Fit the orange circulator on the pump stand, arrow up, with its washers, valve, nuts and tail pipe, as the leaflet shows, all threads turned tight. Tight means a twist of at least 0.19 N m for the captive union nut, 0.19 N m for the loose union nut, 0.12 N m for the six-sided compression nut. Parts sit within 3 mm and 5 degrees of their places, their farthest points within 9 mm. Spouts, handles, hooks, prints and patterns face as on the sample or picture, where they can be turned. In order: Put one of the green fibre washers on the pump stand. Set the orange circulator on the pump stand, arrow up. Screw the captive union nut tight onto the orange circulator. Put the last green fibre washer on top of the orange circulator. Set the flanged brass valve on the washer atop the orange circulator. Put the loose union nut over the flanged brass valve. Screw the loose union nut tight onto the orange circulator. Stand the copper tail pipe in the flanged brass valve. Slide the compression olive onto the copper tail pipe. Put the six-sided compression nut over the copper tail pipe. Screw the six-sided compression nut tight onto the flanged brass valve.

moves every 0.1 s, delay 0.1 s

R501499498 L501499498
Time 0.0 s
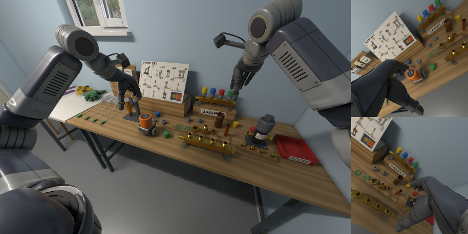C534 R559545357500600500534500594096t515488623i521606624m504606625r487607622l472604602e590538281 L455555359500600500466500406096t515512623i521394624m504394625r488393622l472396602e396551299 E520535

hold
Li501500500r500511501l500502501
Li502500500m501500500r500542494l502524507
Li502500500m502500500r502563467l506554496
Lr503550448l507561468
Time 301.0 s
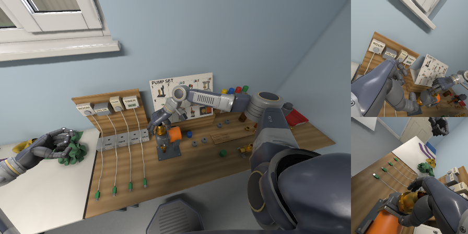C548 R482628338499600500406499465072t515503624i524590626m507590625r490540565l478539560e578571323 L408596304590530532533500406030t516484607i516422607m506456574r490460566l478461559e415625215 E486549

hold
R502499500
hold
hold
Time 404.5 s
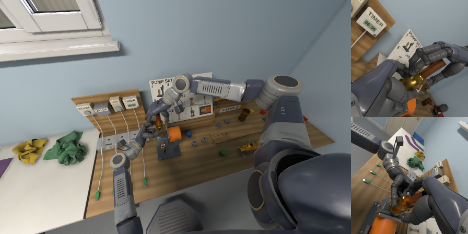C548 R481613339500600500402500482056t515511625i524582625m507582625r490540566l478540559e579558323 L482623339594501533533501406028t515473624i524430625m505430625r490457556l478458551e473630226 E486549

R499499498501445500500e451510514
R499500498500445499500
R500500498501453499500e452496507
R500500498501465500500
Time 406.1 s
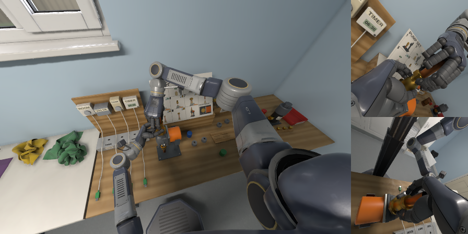C548 R482613339500600501475501403039t515519625i524573625m506573625r490540566l478540559e551562329 L482623339594500533533501406028t515474624i524430625m506430625r490457556l478458551e473630226 E486549

R499499499500512500500t500505500i500495500m500495500e509500500
R499500499500521500500t500500499i500495500m500495500
R500500499500535500500t500502500i499499500m500499500e535502496
R500500499500548501500t501513497i499495498m500496498r500500499l501500499
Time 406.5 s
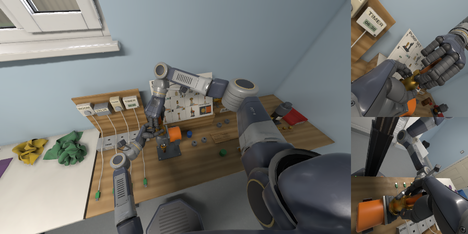C548 R482613339501600501452501412034t515520625i525569626m506568626r490540566l478540559e556562329 L482623339594500533533501406028t515473624i524430625m506430625r490457556l478458551e473630226 E486549

R500499500501554501500t502525494i498490497m500492496r500500497l501500497e551495488
R499499500501555501500t503530491i498485496m500487495
R499499499500549501500r500500497l501500497e532478488
R499499499500543501500t502528491i498485496m499486495r500500497l501500498e519463490
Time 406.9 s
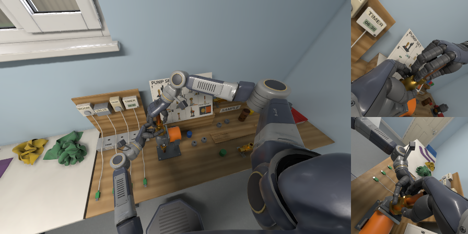C548 R481613339501600501404501473030t516524624i524568625m507568625r490540563l479540557e576560324 L482623339594501533533501406028t515473624i524430625m506430625r490457556l478458551e473630226 E486549

R498499499500539501500l500500498
R499499499500535501500t502526492r500500497l500500498e497456493
R499499500500531501500t501519495i498490497m500490496l500500498e492464495
R499499499500530501500r500501497l500501498e493485499 Lt503470489
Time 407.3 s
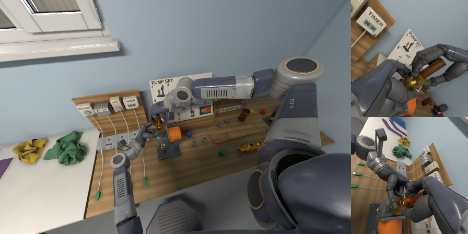C548 R482613339501600501404500529029t516524624i525568625m506568625r490540560l479540554e581542320 L482623339594500533533501406028t515473624i524430625m506429625r490457556l478458551e473630226 E486549

R499499499500532500500r500501497l500501498e495508505
R499499500500535500500l500501498e492529511
R500499500500538501500r500501498e485529512
R500499500500544501500t501520494i497489497m500489496l500501499
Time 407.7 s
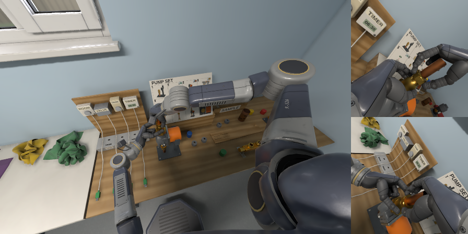C548 R481613339500600500430500571029t515524624i525568625m506569625r490541557l478541552e578544322 L482623339594501533533501406028t515473624i524430625m506429625r490457556l478458551e473630226 E486549

R500499500500550500500t501519495i497490497r500502499
R500499500501554500500e444501512
R500499500501556500500t501522494i498488497m500488496e442496508
R501499499500556500500t501521494i498489497m500489496e444498503
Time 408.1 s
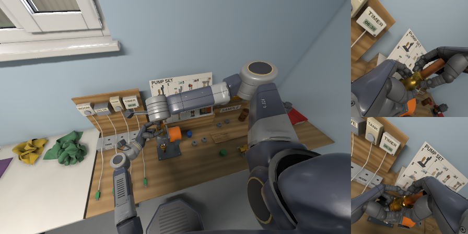C548 R481613339499600500499500600029t515524624i524568625m506568625r490543556l478542551e561548327 L482623339594500533533501406028t515473624i524430625m506429625r490457556l478458551e473630226 E486549

R502499499500555499500t501523493i498488496m500488495e447489497
R502499498500555499500t502526492i498486496m500486495e449475490
R502499498501555500500t502527491e454473486
R502499498501547500500e466484488
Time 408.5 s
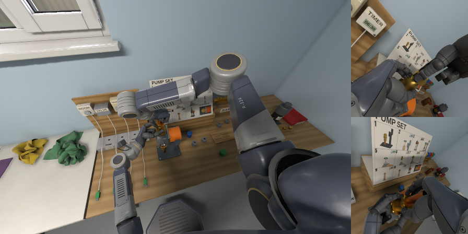C548 R482613339500600500574500567029t515524624i525568625m506568625r490543556l478542551e538542326 L482623339594500533533501406029t515474624i524430625m506430625r490457556l478458551e473629226 E486549

R501498498500535500500e478493492
R501498498500521500500
R501499498500509500500t502524493i497487496m500487495
Rt502527491i497486495m499485494
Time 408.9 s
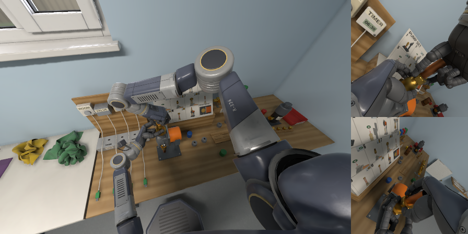C548 R482613339500600501596499527029t515524624i525568625m506568625r490543556l478542551e527538322 L482623339594500533533501406028t515474624i524430625m506430625r490457556l478458551e473630225 E486549

hold
Rt502526492i497486496m500486495
Rt500513497i499494499m501493498
Rt500499500i500501500m501500500
Rt500498500i500502500m500502500
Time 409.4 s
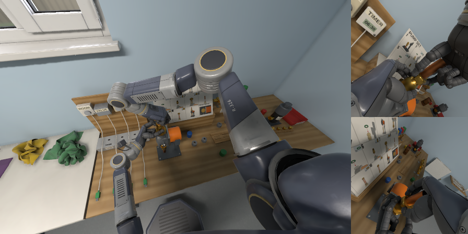C548 R482613339501600501596499526029t516524624i524568625m506568625r490543556l478542551e527538322 L482623339594500533533501406028t515474624i523430625m506430625r490457556l478458551e473630225 E486549

Rt500498500i500503500m500503500
Rt499497500i500503500m500504500
Rt499493500i500508500m500508500r500499502l500499502
Rt499489500i499511500m500510500r500499504l500499503
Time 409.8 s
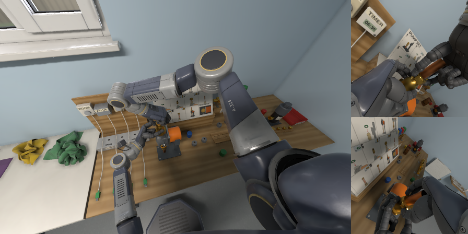C548 R482613339501600501596499527038t516519625i525572625m506572625r490543556l478542551e527538323 L482623339594500533533501406028t515473624i524430625m506429625r490457556l478458551e473630226 E486549

Rt499493500r500497505l501498506
Ri499504500r500499506l500499504
R500499499l500500503
Rr500501503l500500502
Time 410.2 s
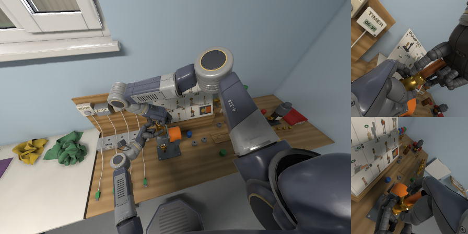C548 R482613339500600501596499527055t515511625i524582625m506581625r490540562l478540556e527538323 L482623339594500533533500406028t515473624i524430625m506429625r490457556l478458551e473630226 E486549

Rr500500502
R500500499500499500500
R500500499500498500500r500499501l501500501
R500499499500492500500r500500501
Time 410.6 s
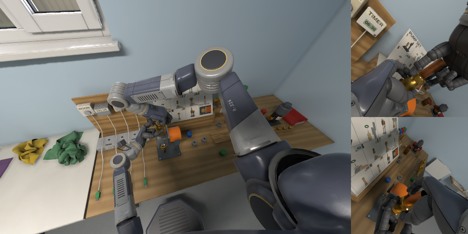C548 R482613339500600501596499528056t515511625i524582625m506581625r490540565l478540558e527538323 L482623339594500533533500406028t515473624i524430625m506429625r490457556l478458551e473630226 E486549

R500499499500483500500
R500499499500470500500l500499501e512486499
R499499499500456500500
R500500499500447500500
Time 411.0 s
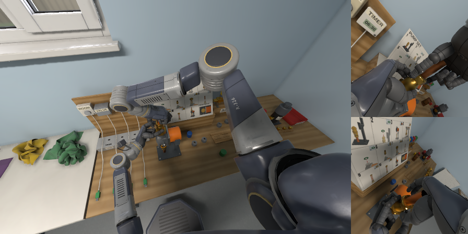C548 R482613339500600501585500552056t515511625i524582625m506581625r490540566l479539559e530535323 L482623339594500533533500406028t515473624i524430625m506430625r490457556l478458551e473630226 E486549

R500500498500445500500e544501507
R500499499500445500500e551508507
R499499499500446500500
R499499499500448500500e551497495
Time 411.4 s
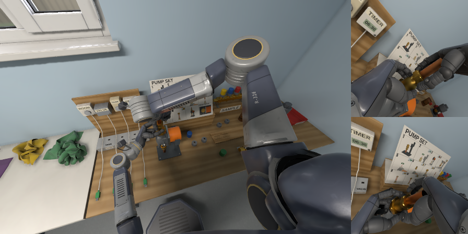C548 R482613340500600500519500598056t515511625i524582625m506581625r490540566l479539560e548533325 L482623339594500533533500406028t515473624i524430625m506429625r490457556l478458551e473630226 E486549

R499499498500451500500
R499499498500455500500e547513494
R499500499500461500500
R500500500500465500500
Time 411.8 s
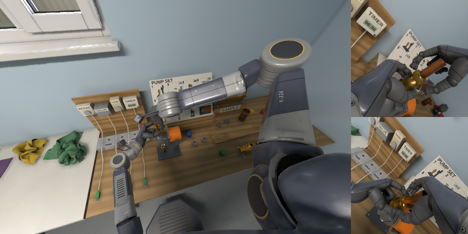C548 R481613339501600500447500585056t515511625i524582625m506581625r490540566l479539560e569535322 L482623339594500533533501406028t515473624i524430625m506429625r490457556l478458551e473630226 E486549

R500500499500466500500
R499499499500467500500
R499499500500468500500
R499500499500468500500e510527502
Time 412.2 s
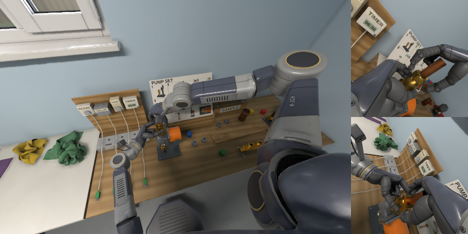C548 R481613339501600500412500547056t515511625i524582625m506581625r490540566l479539560e579540320 L482623339594501533533501406028t515473624i524430625m506429625r490457556l478458551e473630226 E486549

R499500498500466500500
R499500498500463500500e496538507
R499500498501461500500
R500500498501456499500e476525511
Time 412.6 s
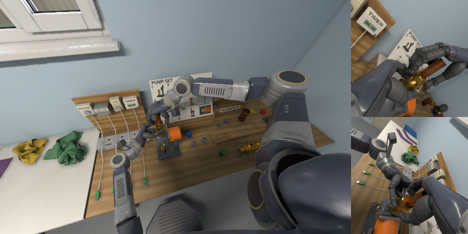C548 R481613339500600500400500497056t515511625i524582625m506581625r490540566l479539560e581554322 L482623339594501533533501406028t515473624i523430625m506429625r490457556l478458551e473630226 E486549

R500500498500449499500
R499499498500445500500e452511514
R499500498501445499500
R499499498501453499500e449497508
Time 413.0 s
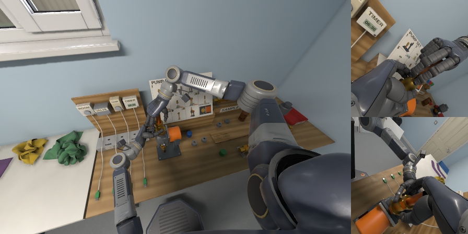C548 R482613339500600500428500430056t515511625i524582625m506581625r490540566l479539560e567562327 L482623339594501533533501406028t515473624i523430625m506430625r490457556l478458551e473630226 E486549

R500499498500465499500
R501499499501480499500
hold
R500500499501499500500
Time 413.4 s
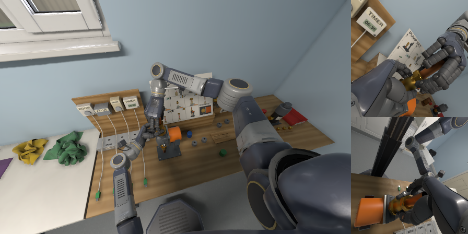C548 R482613338500600500474500403056t515511625i524582625m506581625r490540566l479539560e551562329 L482623339594500533533501406028t515473624i524430625m506429625r490457556l478458551e473630226 E486549

R500500499500500500500
hold
hold
hold
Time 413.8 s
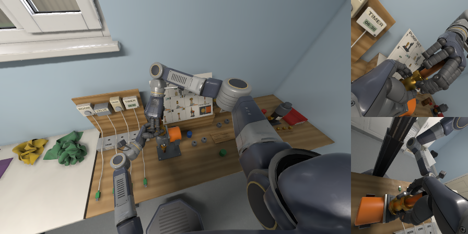C548 R482613339500600500475500403056t515511625i524582625m506581625r490540566l479539560e551562329 L482623339594500533533501406028t515473624i524430625m506429625r490457556l478458551e473630226 E486549

Re498506500
Re498514499
Rt500505500i500495500m500495500
hold
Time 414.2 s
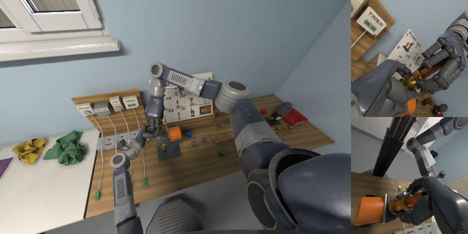C548 R482613339500600500475500403055t515511625i524582625m506581625r490540566l479539560e550565329 L482623339594500533533501406028t515473624i523430625m506430625r490457556l478458551e473630226 E486549

Rt500505500i500495500m500495500
Rt500504500i500495500m500495500
Rt500504500i500495500m500495500
Rt500504500i500495500m500495500
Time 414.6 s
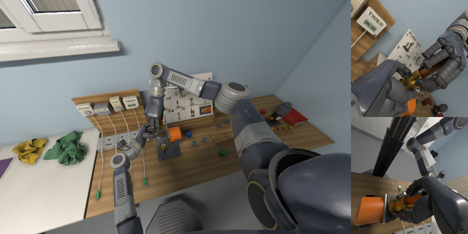C548 R482613339500600500475500403042t515517625i524575626m506574625r490540566l479539560e550565329 L482623339594500533533501406028t515473624i524430625m506429625r490457556l478458551e473630226 E486549

Rt500505500i500495500m500495500
R500499499500502500500t500505500i500495500m500495500
R500499499500507500500t500500499i500494500m500495500
R499499499500515500500t500501500i500498500m500499500e512500500
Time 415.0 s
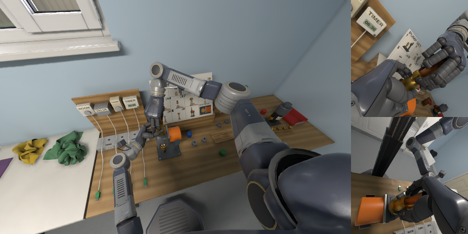C548 R482613339500600500473500404034t515521625i524570626m506569626r490540566l479539560e551565329 L482623339594500533533501406028t515473624i524430625m506429625r490457556l478458551e473630226 E486549

R499500499500527500500t501512498i499495499m500496498r500500499l500500499
R500500499500542500500t502524495i498490497m500491496r500500497l501500497
R500500500500551500500t503531490i498485495m499487494
R500499500500554500500t503529491m499487495r500500497l501501497
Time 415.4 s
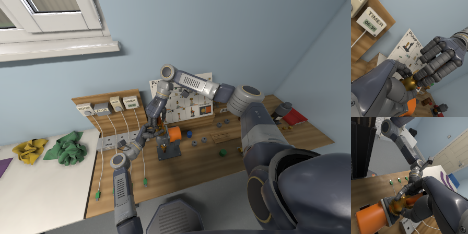C548 R482613339501600500430501429030t515523624i524569626m506568625r491540564l479539558e562568327 L482623339594500533533501406028t515473624i524430625m506429625r490457556l478458551e473630226 E486549

R499499499500553501500t502529491i498484496m499485495r499500497l501500497e541496487
R499499499501548501500t502528491m500484494l500500498
R499499500500544500500r500500497l500500498e521477493
R499499500500541500500
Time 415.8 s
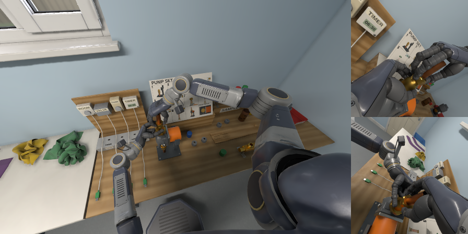C548 R481613339501600500400501496029t515524624i525568626m505568625r490540561l479539555e580566322 L482623339594500533533501406028t515473624i524430625m506429625r490457556l478458551e473630226 E486549

R499499500500539500500r500501497l500501498e505481499
R500499500500539500500
R500499500500539500500
R500499500501540500500r500501498l500501499
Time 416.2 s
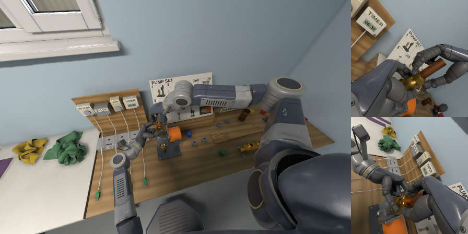C548 R482613339501600500415501553029t515524624i525568626m506568625r490541558l479540553e583557321 L482623339594500533533501406028t515473624i524430625m506429625r490457556l478458551e473630226 E486549

R500500500501542500500
R500500500500547500500e459496513
R500500500500553500500m500485494r499501499l500501499 Le501499501
R500499500500555500500
